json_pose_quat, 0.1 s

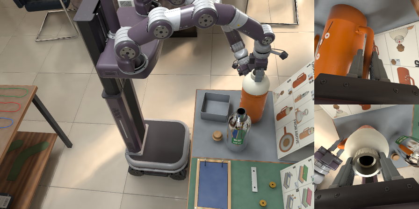R 593 -90 319, 1 -1 -100, -1 -100 1, 56. L 608 10 130, 45 -64 -62, 82 58 -1, 19. Base. Camera 423 -1042 1344, -20 58 -79, 98 16 -13
{"right": {"position": [0.593, -0.090, 0.319], "rotation": [0.003, 1.000, -0.004, 0.007], "gripper": 0.056}, "left": {"position": [0.608, 0.010, 0.130], "rotation": [0.385, 0.412, 0.801, -0.202], "gripper": 0.019}, "base": [0.000, 0.000, 0.000]}

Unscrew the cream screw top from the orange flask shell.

{"right": {"position": [0.591, -0.090, 0.341], "rotation": [0.000, 1.000, -0.015, 0.015], "gripper": 0.040}, "left": {"rotation": [0.386, 0.411, 0.801, -0.201], "gripper": 0.007}}
